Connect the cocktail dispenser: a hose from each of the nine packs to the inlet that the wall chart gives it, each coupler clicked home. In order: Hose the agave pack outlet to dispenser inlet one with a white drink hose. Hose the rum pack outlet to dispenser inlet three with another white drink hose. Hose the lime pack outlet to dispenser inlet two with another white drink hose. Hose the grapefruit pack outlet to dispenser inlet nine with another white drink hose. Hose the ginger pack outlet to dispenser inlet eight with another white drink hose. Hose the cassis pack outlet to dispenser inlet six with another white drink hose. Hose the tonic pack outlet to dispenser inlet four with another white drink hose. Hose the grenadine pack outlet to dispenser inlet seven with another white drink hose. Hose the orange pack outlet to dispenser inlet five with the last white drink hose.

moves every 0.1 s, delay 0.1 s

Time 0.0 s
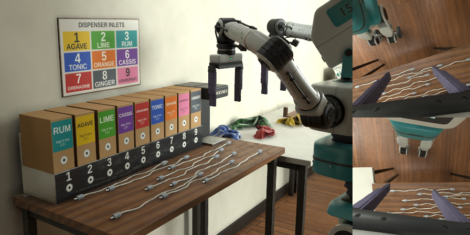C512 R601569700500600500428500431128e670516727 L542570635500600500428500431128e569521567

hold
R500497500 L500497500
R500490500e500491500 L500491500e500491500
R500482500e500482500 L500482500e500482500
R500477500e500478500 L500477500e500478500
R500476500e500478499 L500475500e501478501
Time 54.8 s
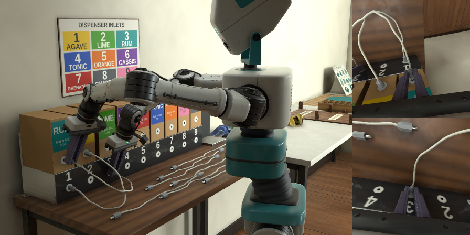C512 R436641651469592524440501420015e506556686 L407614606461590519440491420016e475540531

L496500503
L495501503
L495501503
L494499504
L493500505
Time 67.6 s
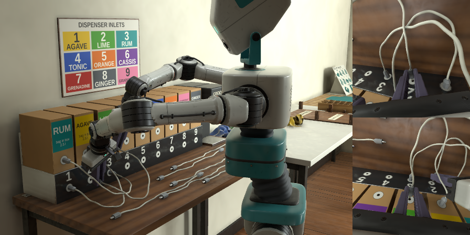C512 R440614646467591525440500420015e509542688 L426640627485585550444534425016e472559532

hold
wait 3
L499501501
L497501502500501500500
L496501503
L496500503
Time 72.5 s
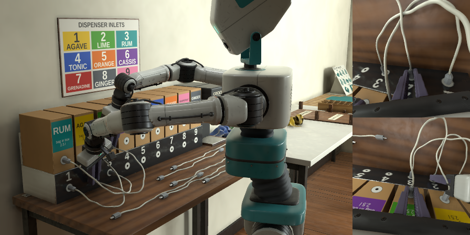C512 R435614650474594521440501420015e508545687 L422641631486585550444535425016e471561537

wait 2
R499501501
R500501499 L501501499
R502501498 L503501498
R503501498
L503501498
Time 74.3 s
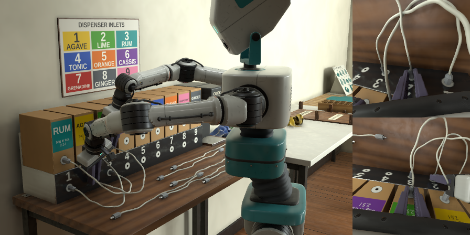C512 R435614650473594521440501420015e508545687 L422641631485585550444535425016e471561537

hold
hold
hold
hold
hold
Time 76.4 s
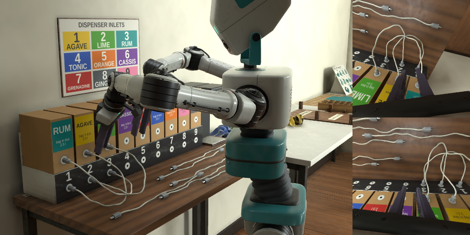C512 R463601652475593526429500430029e516533700 L435602599467588534472525407030e487539507

R522500524501508500500 L517500495495483500500
R521500524501508500500 L518501496495483500500
R520500524501507500500 L519501496495483500500
R519500525501507500500 L519500496495482499500
R519500525501508500500 L519500497495482499500e493483524
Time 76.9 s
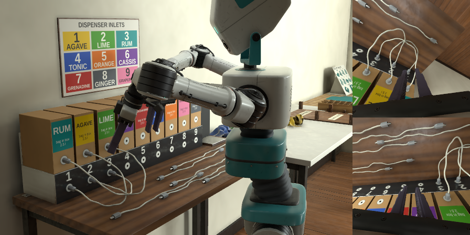C512 R475601665478593531419500441024e523532711 L445602597458590513503516401025e485533514

R519500525501508500500 L519500497495483499500e494483525
R518500526501508500500 L520500497495483499500
R518500526501508501500 L520500497495483498500
R518500526501507501500 L519500497496483498500
R517500525502507500500e517498514 L519500497496483497500
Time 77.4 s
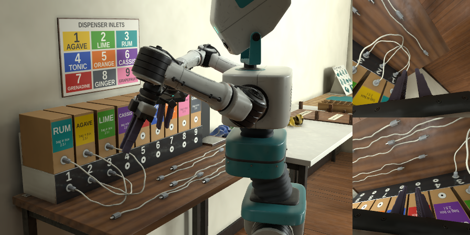C512 R485601679481592535411500454024e532533722 L456601595459591490536506407025e482525528

R514500522502507500500 L517500498496485497500
R510500515501505500500 L512501499497490498500
R506500510500503500500 L508501499499494499500
R503500504
R501500501 L501500500500499500500
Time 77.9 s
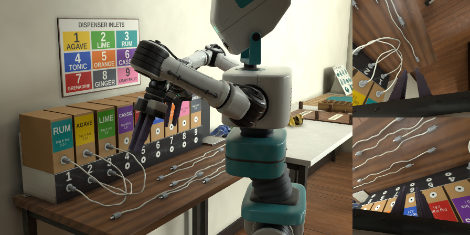C512 R492601689484591538407499463024e540533728 L463601594465591476556500417025e480522537

L500500500
hold
B500500499
B500500493
B500500482
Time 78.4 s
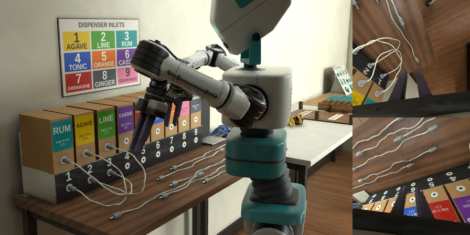C512 R492601690485591538407500463024e540533729 L464601594466591476557500418025e480522537

B500500469
R501500501 L500500501 B500500457
R501500501 L500500501 B500500447
L500500501 B500500439
L500500501 B500500433
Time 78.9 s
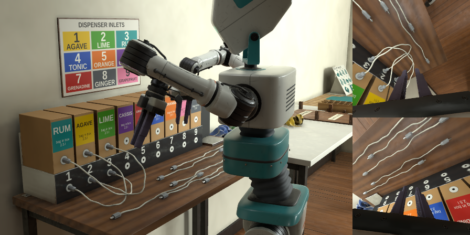C512 R506601701491591540402500478024e556533732 L463601611462591482544500410025e472522550

B500500428
R501500500500501499500 B500500425
B500500424
R500500500500500500500 B500500426
B500500430
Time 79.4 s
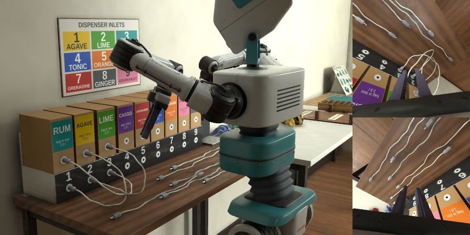C512 R535601717503591541400500507024e591533733 L468601643459591493517500401025e460522582

B500500436
B500500443
B500500452
B500500462
R499500500 B500500474
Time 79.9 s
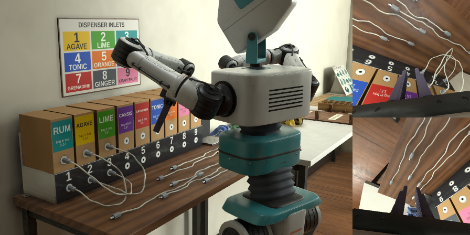C512 R561601724511591539404500528024e620533726 L479601666458591502495500400025e458522609

L499500499 B500500486
hold
R499500499 L499500499
hold
hold
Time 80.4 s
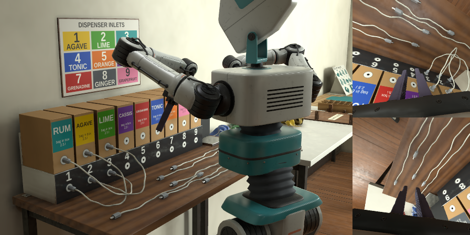C512 R564601724513591539405500531024e626533724 L481601669458591504491500400025e458522615

hold
R498502505500501500500 L500502499500496500500
R496504511500502500500 L500503497500492500500
R494506518500503500500 L501506496500488500500
R493508522500504500500 L502508495500484500500
R492509524501505500500 L502509495500483500500
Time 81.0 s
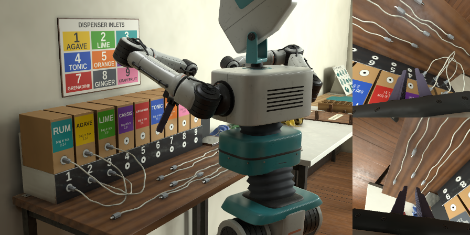C512 R563603729514591538406500534024e625534724 L481603668458591499502500400025e458522617

R492510524501505500500 L501509495500483500500
R492511523500505500500 L501511494500482500500
R493511523501505500500 L501512494500482500500
R493513523501504500500 L501513495500483500500
R492515522501504501500 L501515495500483500500
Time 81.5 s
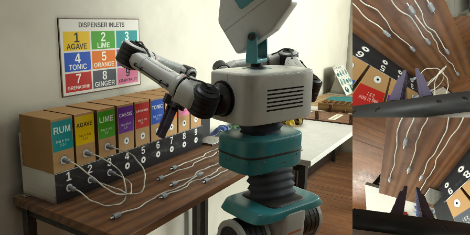C512 R559608742519591537410501543024e620538726 L482608665461591485535500407025e460525622

R492517521501505501500 L501517495500483500500e501506507
R493519520500505500500 L502520495500483500500
R494523520500504500500 L501523496500483500500
R493527519501504500500 L501527496500483500500
R494532515501504500500 L501532497500484500500
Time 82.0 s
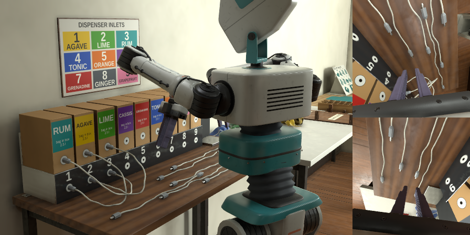C512 R555619753522591535414501551024e614544727 L483619662467590473564500423025e460530627

R496535512501504501500 L500534497501486500500
R498529507 L500528498501490500500
R499519502 L500519499500495500500
R500509500500500500500 L500510500500498500500
R500502500
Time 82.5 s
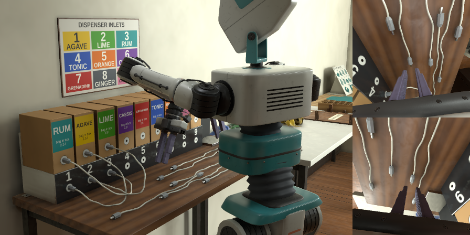C512 R553634759524591535417500556024e609552727 L483634661474590466579500439025e459539630

hold
hold
R500506500500501500500 L500506500
R500514500500502500500 L500513500
R500521500500503500500 L500520500500501499500
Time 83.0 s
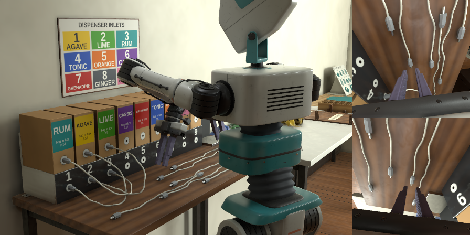C512 R553637759524591535418500557024e608553727 L483637661474590466580500440025e459541631

R500524501501502501500 L500524500
R500523500501501501500 L499523500e502509505
R500519500e495506500 L500519500
R500514500 L500513501501500500500
R500508500500500500475 L500509500501500500475
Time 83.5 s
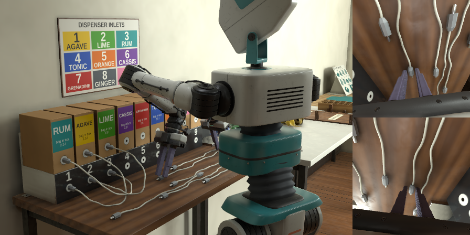C512 R553648759525590535419499559024e606559727 L483648661475591466579499439025e460546633

R500504499
R500502500 L500502500
hold
hold
hold
hold
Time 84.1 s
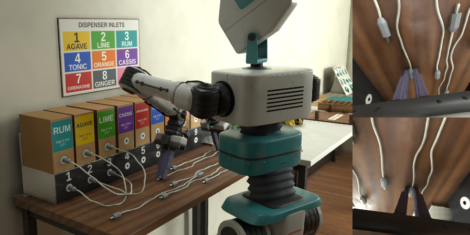C512 R553650759525590535419500559016e605560727 L483650661475591467579500439016e460548634

R500490500500498500500 L501489501500502500500
R499477499500495500500 L502476503500506500500
R498461497500490500500 L504462505500510501500
R498453496500486500500 L505454508501513502500
R497452498500484500500 L506452512502516502500
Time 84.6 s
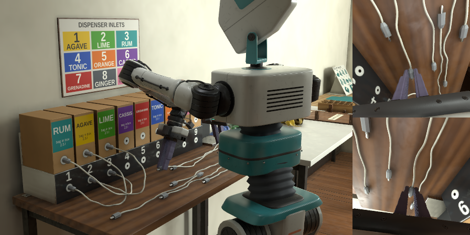C512 R553637758520590538413499550016e609554727 L484637663470591471572501431016e460542632

R498456499500484500500 L507456514502517502500
R498462499500483500500 L509463516503517503500
R498469500500483500500 L510469517504517503500
R498475501500483500500 L509474519505517503500e510481500
R498478502499484501500 L509478520506516503500
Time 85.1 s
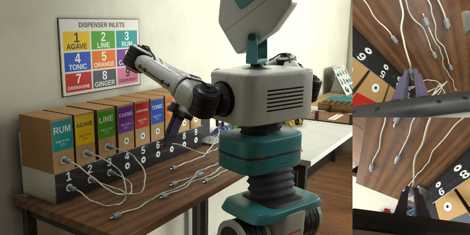C512 R551616757507590542402498519016e620543727 L488616671459591489546509412016e464529631

R499481502499484501500 L511482521506516503500
R499484502500483501500 L512484522506517502500
R498486502500483501500 L513485524507517502500
R498488502500484501500 L514488525507517501500
R498490502500484501500 L515490527507517501500
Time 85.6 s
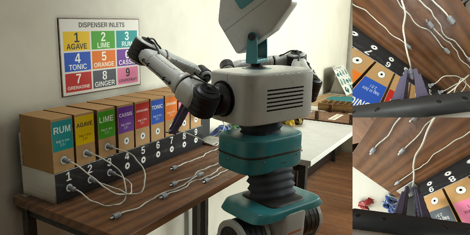C512 R551607758492591541401497487016e630540725 L495607683455588513515522404016e469522631

R498491502500484501500 L516491528507516500500
R499493502500483500500 L518493529507516500500
R499496502500483500500 L519495531507517499500
R498498502499484501500 L520498532507517499500e503502504
R497499502499484501500 L520499534507517499500
